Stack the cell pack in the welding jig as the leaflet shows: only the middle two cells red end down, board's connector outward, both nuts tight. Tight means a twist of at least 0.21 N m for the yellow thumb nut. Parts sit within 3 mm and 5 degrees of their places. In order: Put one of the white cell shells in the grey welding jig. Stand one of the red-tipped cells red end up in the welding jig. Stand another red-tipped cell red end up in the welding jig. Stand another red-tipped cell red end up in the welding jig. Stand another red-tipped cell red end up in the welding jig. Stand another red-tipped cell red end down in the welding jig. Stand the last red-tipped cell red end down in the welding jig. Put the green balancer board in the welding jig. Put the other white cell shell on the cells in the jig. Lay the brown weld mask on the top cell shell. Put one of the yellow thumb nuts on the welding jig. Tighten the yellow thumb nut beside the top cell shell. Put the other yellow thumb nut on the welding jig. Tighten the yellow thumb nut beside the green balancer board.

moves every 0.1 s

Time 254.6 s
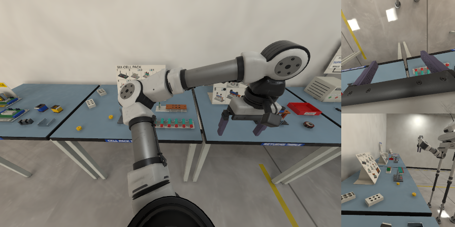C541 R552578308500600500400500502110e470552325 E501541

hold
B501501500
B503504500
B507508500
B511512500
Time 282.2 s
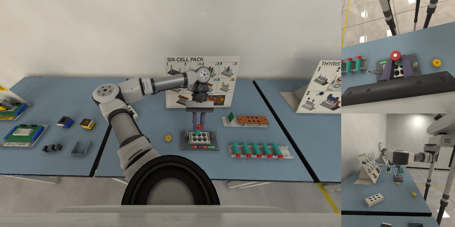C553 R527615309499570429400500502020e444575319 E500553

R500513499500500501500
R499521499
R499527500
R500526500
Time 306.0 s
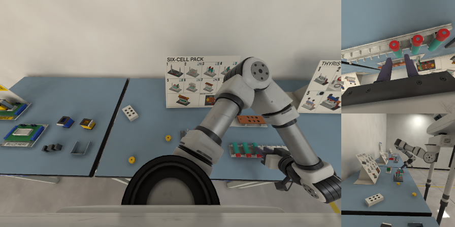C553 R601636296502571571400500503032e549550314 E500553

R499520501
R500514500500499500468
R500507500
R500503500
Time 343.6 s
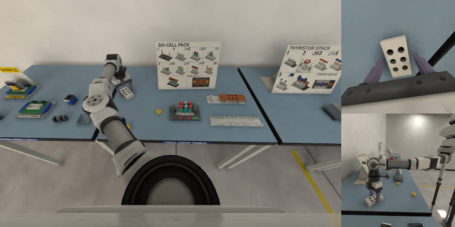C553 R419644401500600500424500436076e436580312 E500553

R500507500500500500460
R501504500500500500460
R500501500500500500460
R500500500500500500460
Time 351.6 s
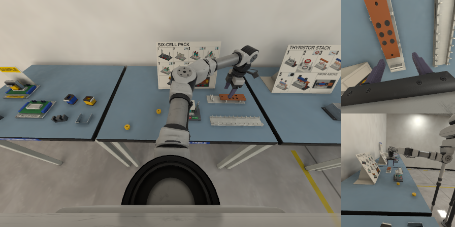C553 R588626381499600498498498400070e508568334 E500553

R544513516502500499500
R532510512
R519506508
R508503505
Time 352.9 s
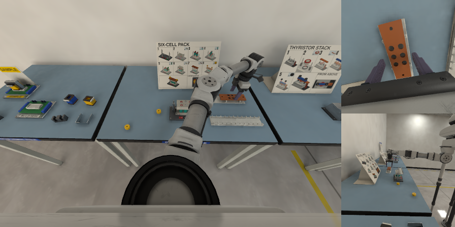C553 R600637385500600500498500400070e530575329 E500553

R501514500500500500460
R500508500500500500460
R499504500500500500460
hold
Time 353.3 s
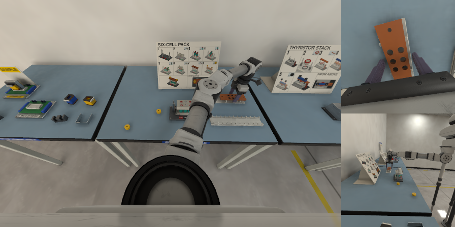C553 R601641385499600500498500400070e531577328 E500553

hold
hold
hold
hold
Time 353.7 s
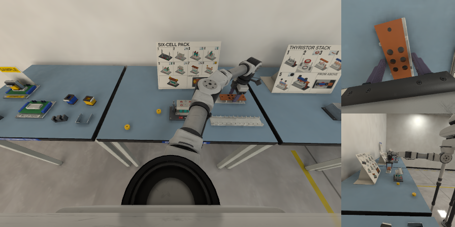C553 R600641385499600500498500400058e531577329 E500553

R500499500500500500460
R500500500500500500460
R500500500500500500490
R500500500500500500490
R500500500500500500490
hold
R500496500
R500490500
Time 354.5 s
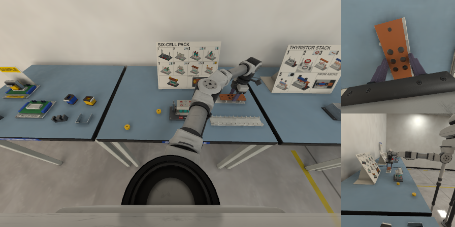C553 R600641385499600500498500400052e531577328 E500553

R491485499
R476484495
R461483491
R452481489
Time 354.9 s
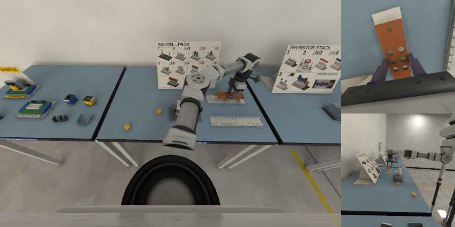C553 R591634383499600501498501400052e517573333 E500553

R448481488
R448482488e440491503
R448482488e443493499
R448482488
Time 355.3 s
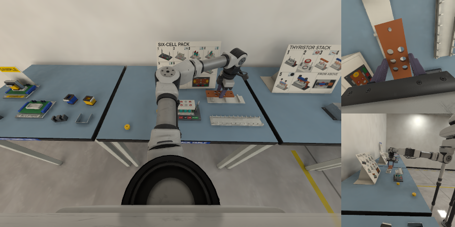C553 R570627378500600501498501400052e491569335 E500553

R448481488
R448481488498500500500
R448481488
R447482489
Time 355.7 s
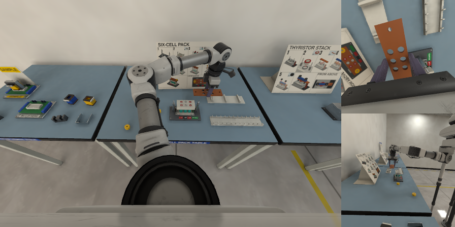C553 R551620374500600500498500400052e469565331 E500553

R449486489
R452491489
R461496491
R473499494
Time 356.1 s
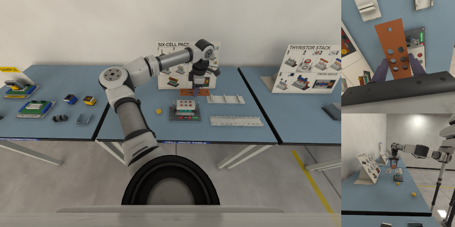C553 R529615369500600499498499400052e452562323 E500553

R486501497
R495501499
hold
hold
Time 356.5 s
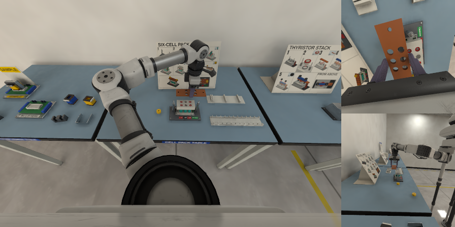C553 R525615369500600499498499400052e449563321 E500553

R497500495
R493500489
R489500481501500500500
R486501475
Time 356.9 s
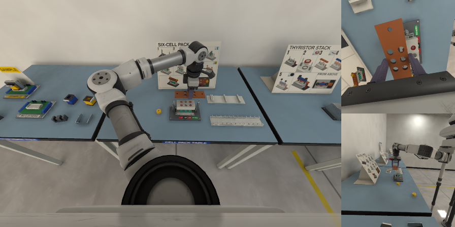C553 R522615364500600500498500400052e445562319 E500553

R488501478
R491501484
R496504492
R498507497500500501500
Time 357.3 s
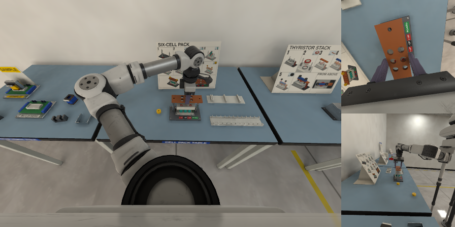C553 R518616357500600500498500400052e439563315 E500553

R500509500e501507502
R500509500
R500509500
R500508500
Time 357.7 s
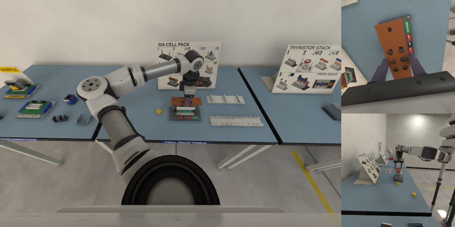C553 R518620357499600500498500400052e440565315 E500553

R500508500
R500507500
R500506500
R500504500
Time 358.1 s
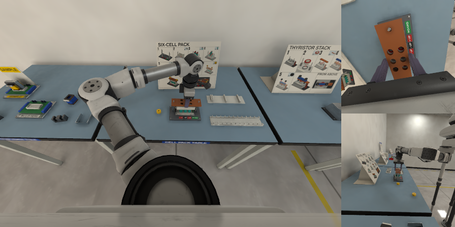C553 R518623357499600500498500400052e439567315 E500553

R500502500
R500501500
hold
hold
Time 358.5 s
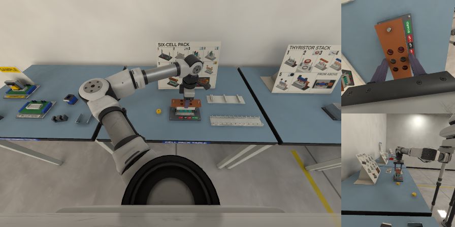C553 R518624357499600500498500400052e439567315 E500553

R500500500500500500513
R500501500
hold
hold
hold
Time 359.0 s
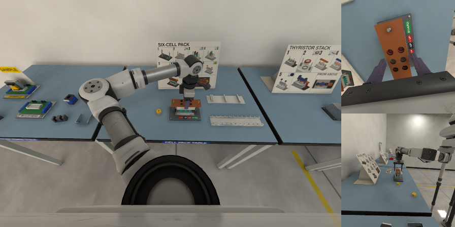C553 R518624357499600500498500400065e439567315 E500553

hold
hold
R500493500
R498486499500499500500
R487477496500495500500
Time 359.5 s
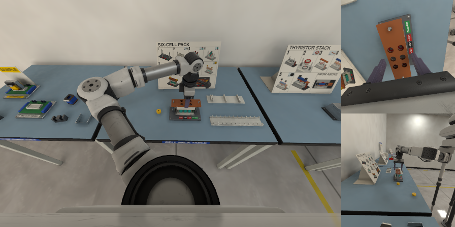C553 R518621357499600500498500400065e439566315 E500553

R474473491500490499483
R461478487500486499500
R453491483500484500500
R449505482500483500500
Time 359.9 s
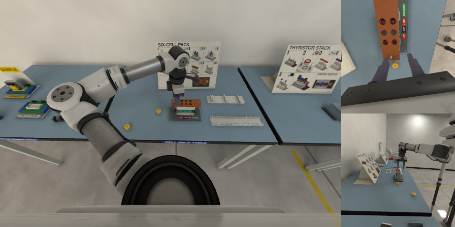C553 R501614351499600501519501402048e428562303 E500553

R449514482500483500500
R449518482499484500500
R449518482499484500500
R449518482500484500500e476514452
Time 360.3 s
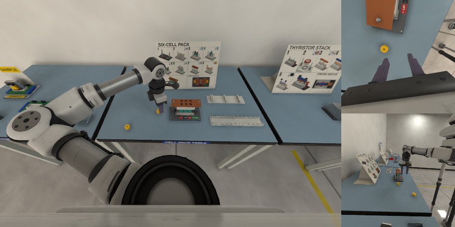C553 R479621344500600500542500409048e415565284 E500553

R449518482500484500500
R449518482500484500500
R449518482500484500500
R449518482500484500500
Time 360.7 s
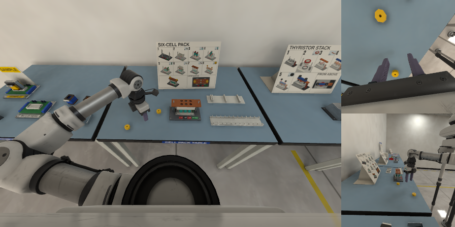C553 R458628336500600500562500422048e408570264 E500553

R449518483499484501500
R453517483499485501500
R458515485500487500500
R469511489500491500500
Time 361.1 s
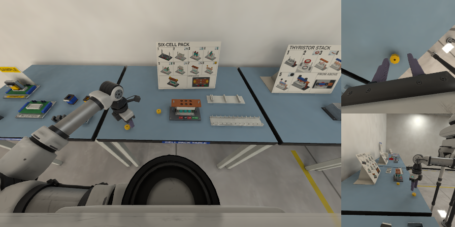C553 R439635330500600500577500436048e406573248 E500553

R480506493500494500500
R491503497
hold
hold
hold
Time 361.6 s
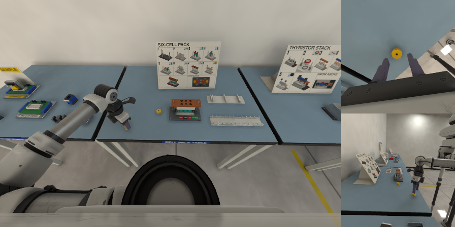C553 R435636329500600500579500439048e405574244 E500553

R500503502
R500508504
R501514504
R501518503e500511503
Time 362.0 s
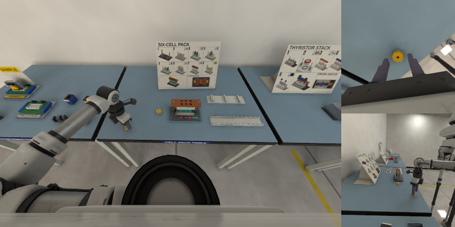C553 R435640330500600500579500439048e405576245 E500553

R501515501e500512500
R500511500500500500460
R499505500500500501460
R500503500500500500460
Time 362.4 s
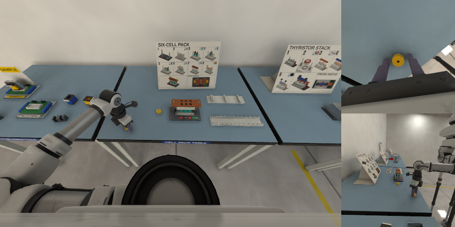C553 R435645330500600500579500439048e406579246 E500553

hold
R500501500500500500460
R500500500500500500471
hold
hold
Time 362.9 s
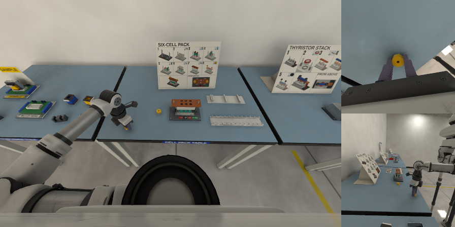C553 R435645330500600500579500439027e406579245 E500553

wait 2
R500494500
R502488501500499500500
R512482505500493500500
R525479511500485500500
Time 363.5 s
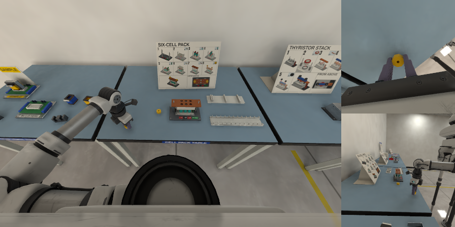C553 R437640331500600500581500442027e406577247 E500553

R537478516500477500500
R543478519500473500500
R546479520500471500500
R547479520500471500500
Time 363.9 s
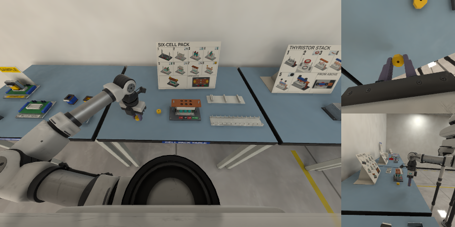C553 R454631338500600500597500475027e407572262 E500553

R547479520500471499500
R546479520500471499500
R546479520500470500500
R546480520500470500500
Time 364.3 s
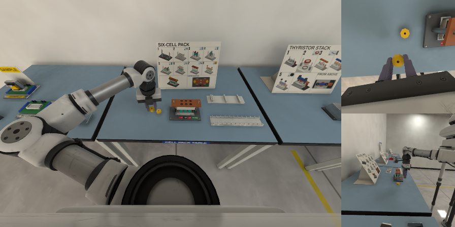C553 R471623345500600499599500512027e413566281 E500553

R546480520501471500500
R545479520501471500500
R543481518500473500500e526488537
R538483516500477499500e524488530
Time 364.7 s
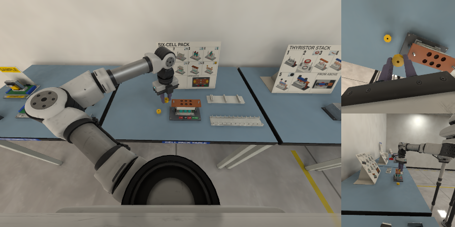C553 R493614354499600499583501556027e424559297 E500553

R527488512500483499500e518490520
R516492507500489500500e511494512
R507497503500495500500
hold
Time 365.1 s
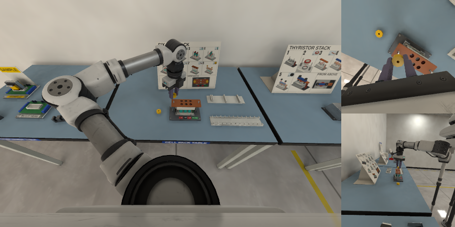C553 R501610358500600499572501569027e430556304 E500553

hold
R500500500
R500501500
R500505500
R500511499
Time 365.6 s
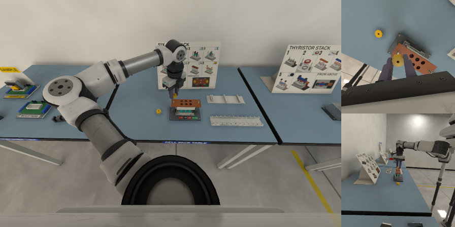C553 R501611358500600499572501569027e430557304 E500553

R500516499501500499500
R500517500
R500514500
R500511500
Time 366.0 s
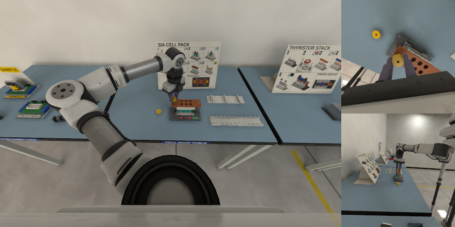C553 R501617358501600500572500569027e429560304 E500553

R500508500
R500506500
R500503500
hold
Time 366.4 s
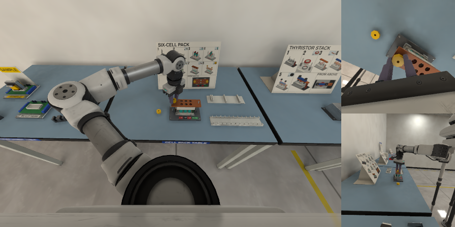C553 R501620358501600500572500569027e429561304 E500553

hold
R500502500500514500500
R500502500500529500500
R500502500500543500500
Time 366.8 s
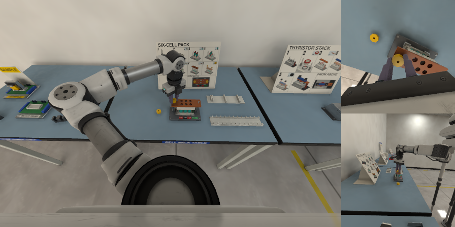C553 R501620358501600500584500554027e429562304 E500553

R500502499500552500500
R500502499500557500500
R500502499500558500500e499512501
R500502499500558500500
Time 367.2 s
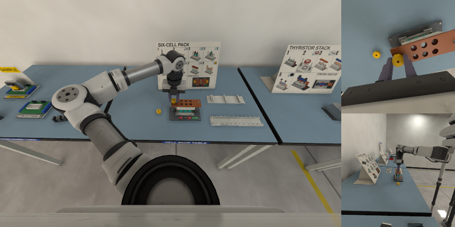C553 R501620358501600499598499480027e428565304 E500553

R500501499501558500500
R500501499501558500500
R500501499500558500500
R500501499500558500500
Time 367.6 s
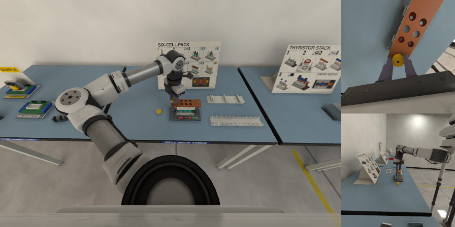C553 R501620358501600499560499420027e428568305 E500553

R500501499500558500500e500510501
R500501499501558500500
R500501499501558500500
R500501499501558500500
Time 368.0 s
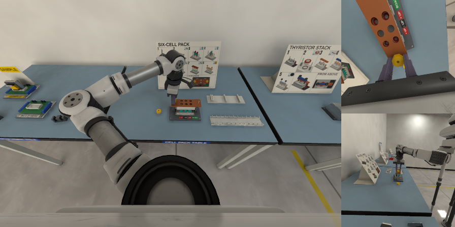C553 R501620358500600499471499404027e429570305 E500553

R500501499500558500500
R500501499501558500500
R500501499501558500500
R500501499500559500500e499509500
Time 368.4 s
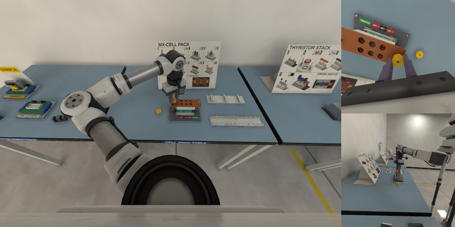C553 R501620358500600499410500457027e429571305 E500553

R500501500500559500500
R500501500500558500500
R500501500500556500500
R500501500500548500500
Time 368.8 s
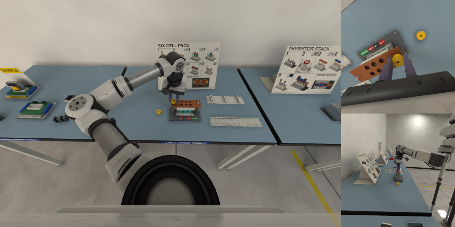C553 R501621358500600499404500528027e429575306 E500553

R500501500500538500510
R500501500500523500500e499506500
R500501500500510499500
hold
